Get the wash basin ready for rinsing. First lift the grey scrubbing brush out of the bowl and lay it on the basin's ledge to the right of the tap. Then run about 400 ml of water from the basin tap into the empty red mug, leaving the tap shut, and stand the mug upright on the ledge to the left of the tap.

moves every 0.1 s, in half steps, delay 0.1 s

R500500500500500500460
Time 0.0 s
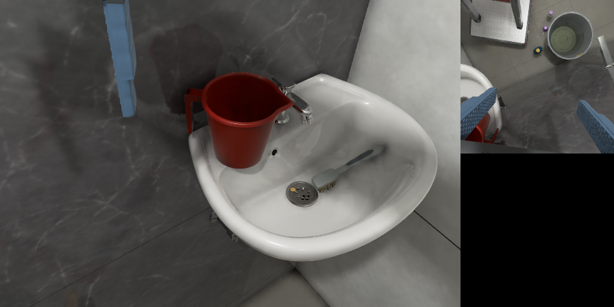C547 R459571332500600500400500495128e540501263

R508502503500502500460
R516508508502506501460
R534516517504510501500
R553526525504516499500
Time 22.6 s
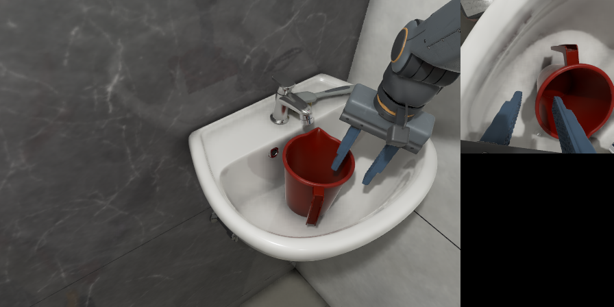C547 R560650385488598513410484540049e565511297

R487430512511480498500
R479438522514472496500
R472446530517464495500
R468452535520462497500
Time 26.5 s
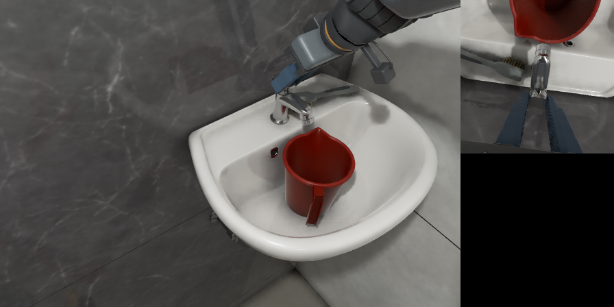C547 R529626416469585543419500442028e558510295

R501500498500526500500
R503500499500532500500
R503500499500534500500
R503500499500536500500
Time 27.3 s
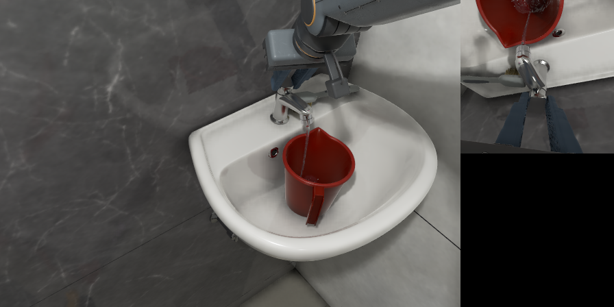C547 R529626416492585553401500486028e553508291

R503500499500534500500
R504500499500536500500
R504500499500536500500
R504500499498536499500
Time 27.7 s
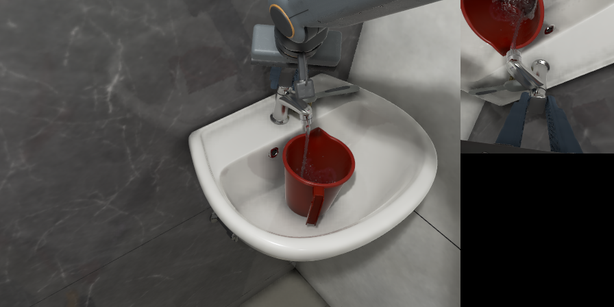C547 R529626416506585553401500512028e549509292

R504500499500536500500
R504500499501536498500
R504500499501530498500
R504500499498520499500
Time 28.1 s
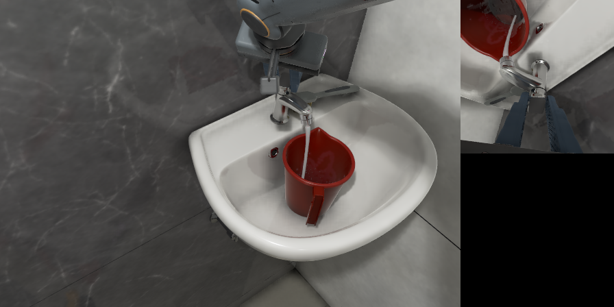C547 R529626416519584550407499537028e545511294

R504500499498512499500
hold
hold
hold
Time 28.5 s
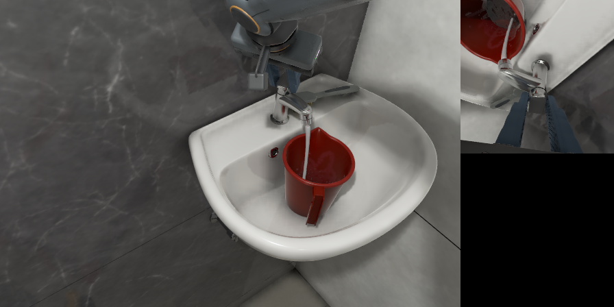C547 R529626416523585548410499544028e544512296

hold
hold
hold
hold
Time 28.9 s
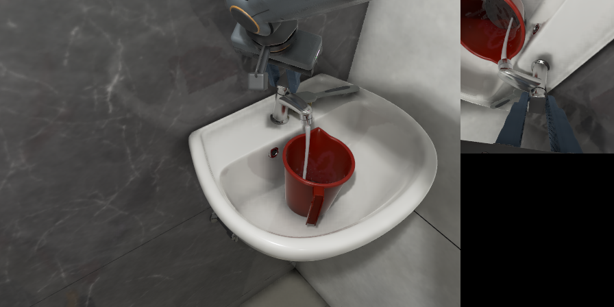C547 R529626416523585548410499544028e544512296

hold
hold
hold
hold
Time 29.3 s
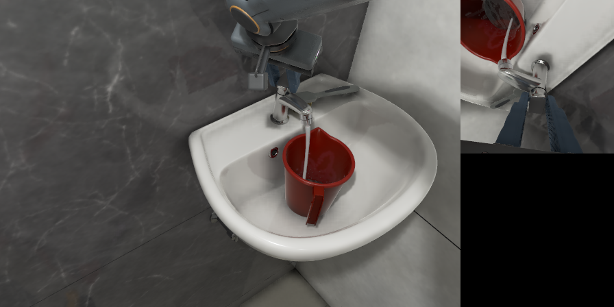C547 R529626416523585548410499544028e544512296

hold
hold
hold
hold
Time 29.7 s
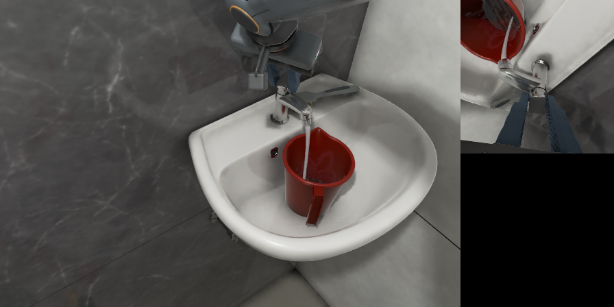C547 R529626416523585548410499544028e544512296

hold
hold
hold
hold
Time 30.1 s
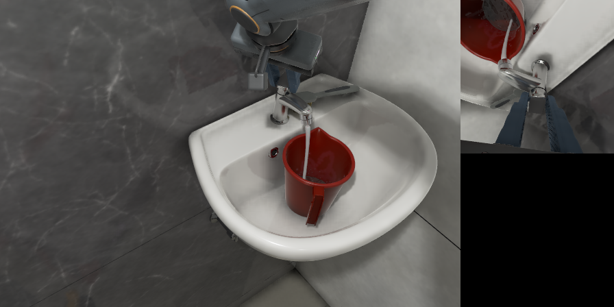C547 R529626416523585548410499544028e544512296

hold
hold
hold
hold
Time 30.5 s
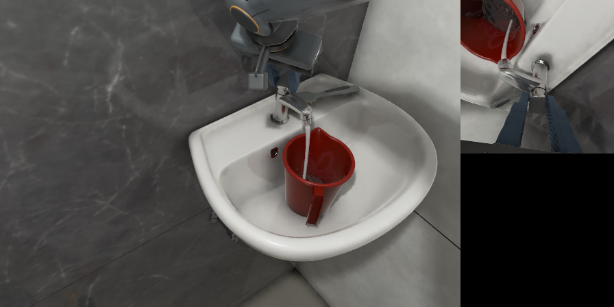C547 R529626416523585548410499544028e544512296

hold
hold
hold
hold
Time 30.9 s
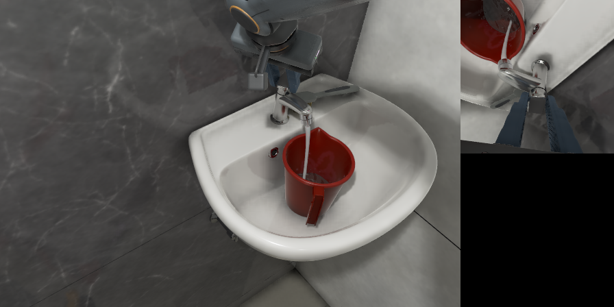C547 R529626416523585548410499544028e544512296

hold
hold
hold
hold
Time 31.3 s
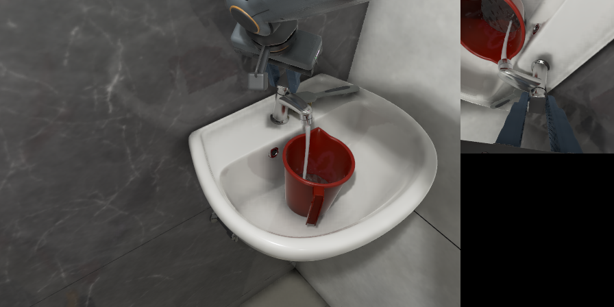C547 R529626416523585548410499544028e544512296

hold
hold
hold
hold
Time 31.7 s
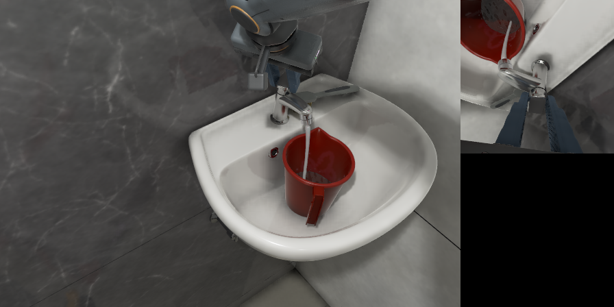C547 R529626416523585548410499544028e544512296

hold
hold
hold
hold
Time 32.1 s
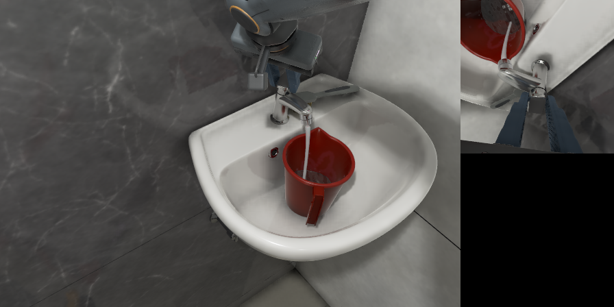C547 R529626416523585548410499544028e544512296

hold
hold
hold
hold
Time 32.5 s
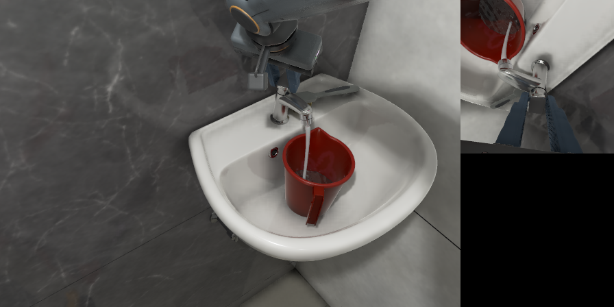C547 R529626416523585548410499544028e544512296

hold
hold
hold
hold
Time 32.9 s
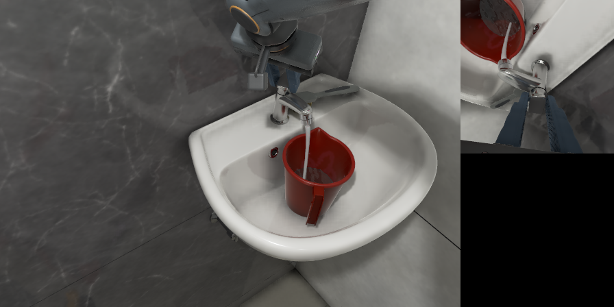C547 R529626416523585548410499544028e544512296

hold
hold
hold
hold
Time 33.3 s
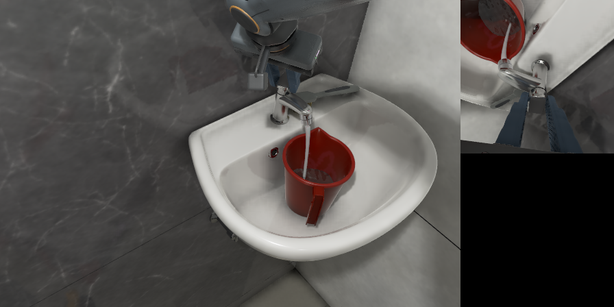C547 R529626416523585548410499544028e544512296

hold
hold
hold
hold
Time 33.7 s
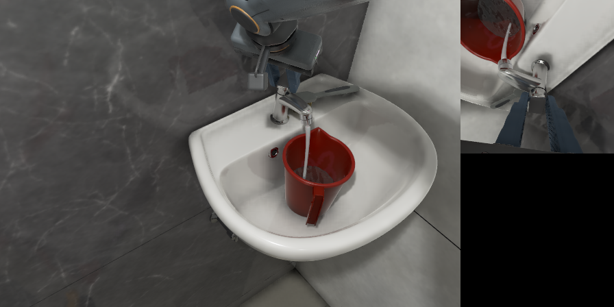C547 R529626416523585548410499544028e544512296

hold
hold
hold
hold
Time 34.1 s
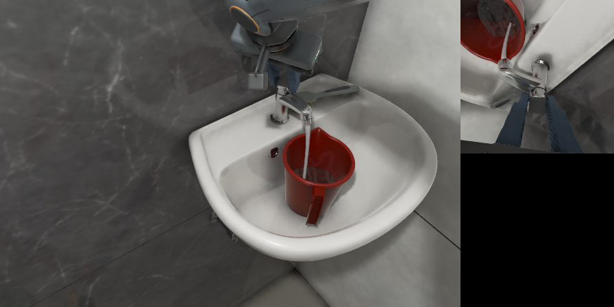C547 R529626416523585548410499544028e544512296

hold
hold
hold
hold
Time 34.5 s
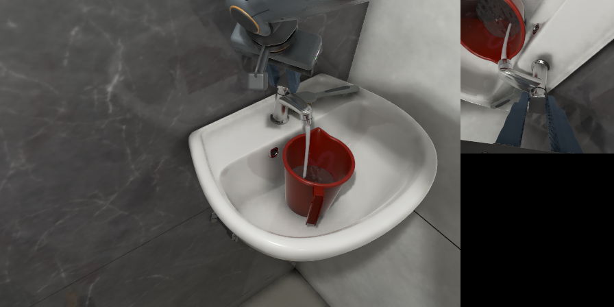C547 R529626416523585548410499544028e544512296

hold
hold
hold
hold
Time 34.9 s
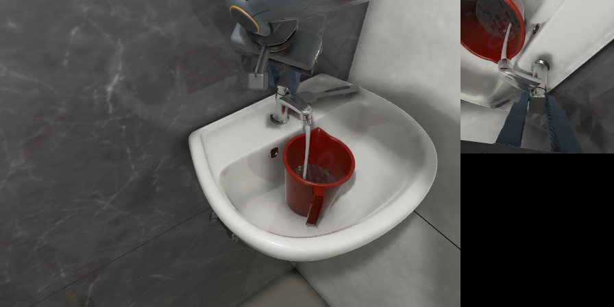C547 R529626416523585548410499544028e544512296

R504498499501492498500
R503498499501482498500
R503498499500474500500
R501498498498468499500
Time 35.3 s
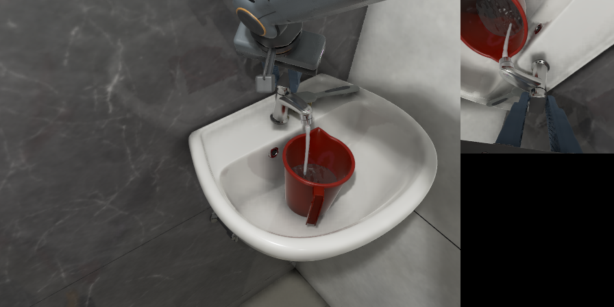C547 R529626416519585550407500536028e545511295

R501498498498464499500
R501498498500462500500
R501500498500462500500
R501500498500464500500
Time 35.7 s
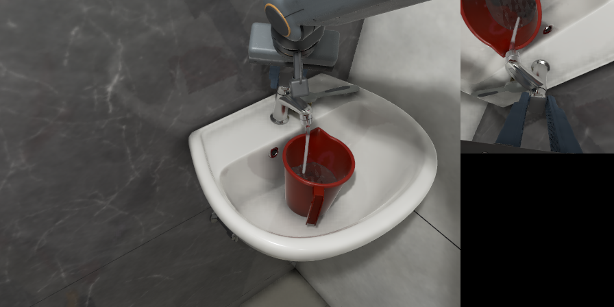C547 R529626416505585553400500509028e549509292

R501500498500464500500
R499500497500464500500
R499500497500464500500
R499500497500462500500
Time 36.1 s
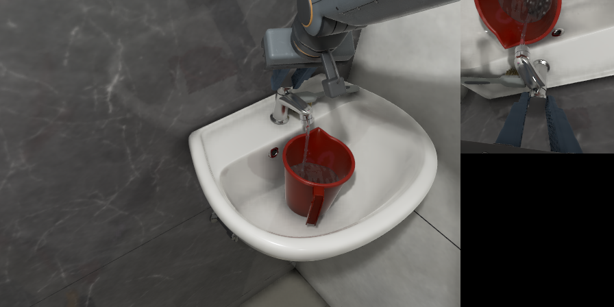C547 R529626416491585552402500482028e553508291

R499500497500462500500
R499500497499464502500
R499500497499464502500
R499500497498464499500
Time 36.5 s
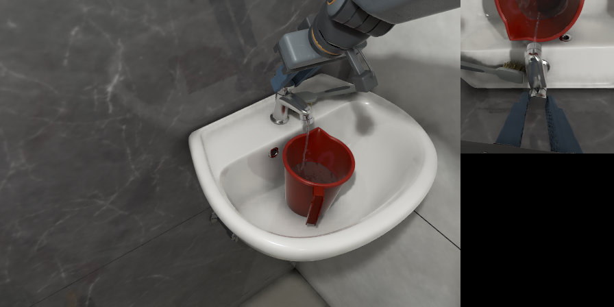C547 R529626416477585548410500456028e556509293

R497500497498470499500
R497498497499478502519
R497498497499488502500
hold
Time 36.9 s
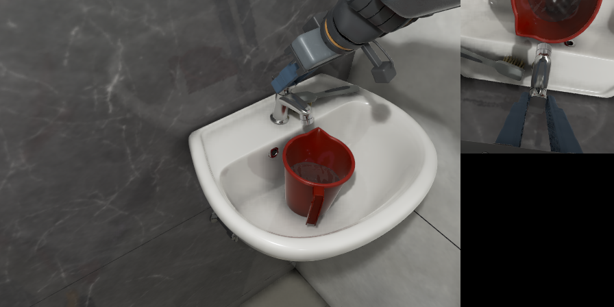C547 R529626416468585543420500440028e558510295

hold
hold
R500500500500498500500
hold
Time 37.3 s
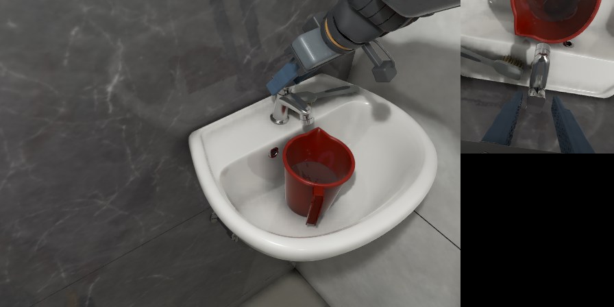C547 R528626415468585542421500439047e558510295

hold
hold
R503490497
R505480491498502499497
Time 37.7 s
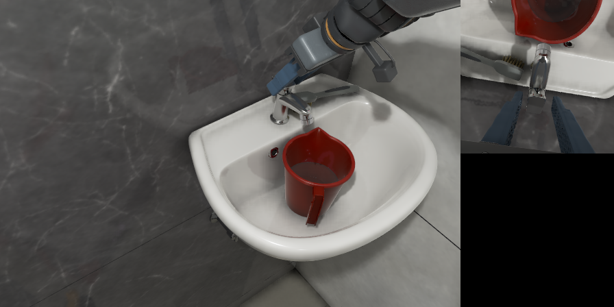C547 R528626415467585542421500438047e559510296

R513474477494508498500
R516476461489516496500
R521482442482524496500
R524496428477530494500
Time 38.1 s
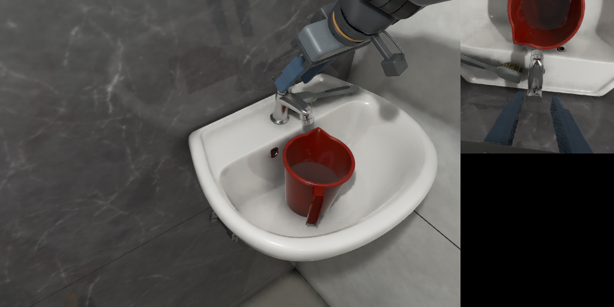C547 R531621409472588539416498446044e559507290

R523508423473534492500
R523518423473536492500
R522530425473536492500
R520540426471536492500
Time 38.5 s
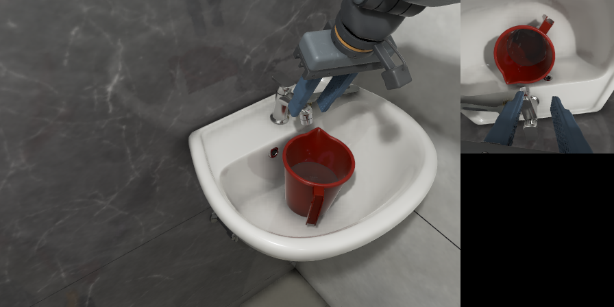C547 R537623392486595528405494470044e558504281

R519548428471536492500
R520550433473536492500
R516556438475534493500
R512560447479528494500
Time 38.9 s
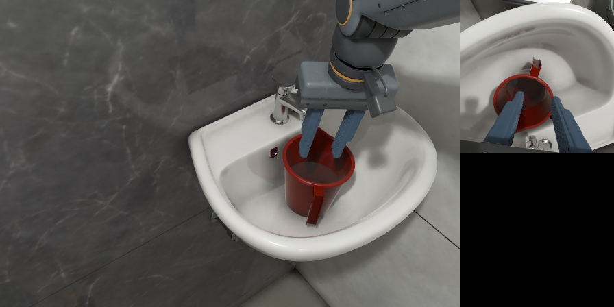C547 R541633377497599511400497498044e557504282

R509550463484520497500
R506538479490512499500
R503520492
R501506498
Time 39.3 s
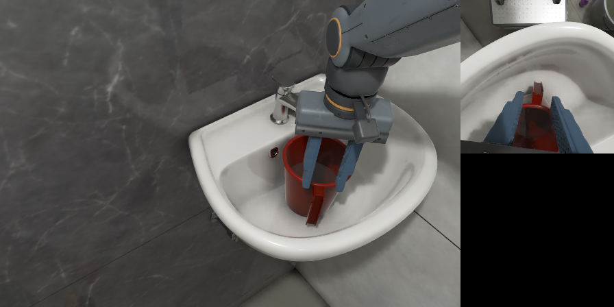C547 R543644370500600501401500511044e556506287

hold
hold
R499514502
R499530502
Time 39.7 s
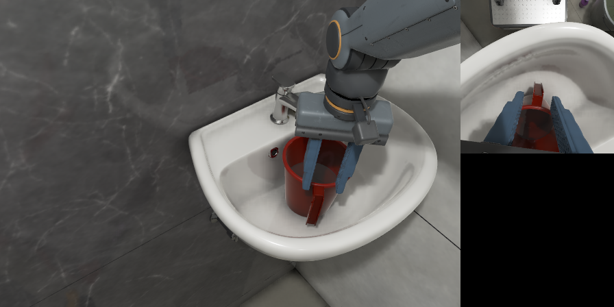C547 R543644370500600501401500511044e556506288

R497556501500502500500
R497574501503502499500
R499580502
R500570500
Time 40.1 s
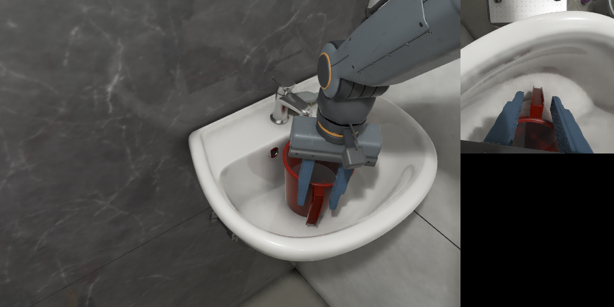C547 R542657371500600501401500512044e554510295

R500550500
R500528500
hold
R500504500
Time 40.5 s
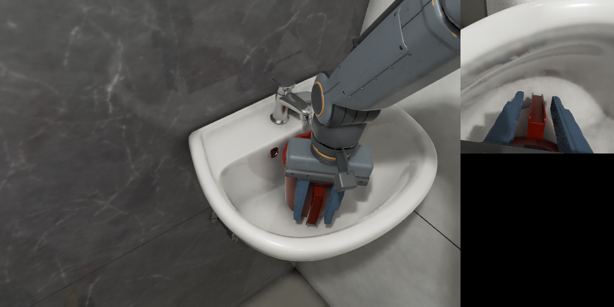C547 R542667371500600502401500512044e553514302

R500500500500500500460
R500500500500500500460
R500498500500500500460
R500500500
